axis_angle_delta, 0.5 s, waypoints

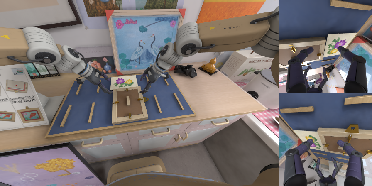R 503 -94 82, 29 41 -86, -95 19 -23, 68, tips 0 -43 146, 0 42 147. L 533 88 82, 28 -42 -86, 96 15 23, 68, tips 0 42 146, 0 -42 146. Base. Head -10 47. Camera 115 -14 444, 67 -12 -73, -17 -99 0

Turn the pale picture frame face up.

right position: 5.1 -2.6 0.0; rotation: -0.07 -0.95 -0.31 0.2; gripper: 6.9; thumb: 0.0 0.0 0.0; index: 0.0 0.0 0.1
left position: 2.4 1.7 0.0; rotation: 0.05 -0.89 0.45 0.3; gripper: 6.8; thumb: 0.0 0.0 0.0; index: 0.0 0.0 0.0
base: 0.0 0.0 0.0
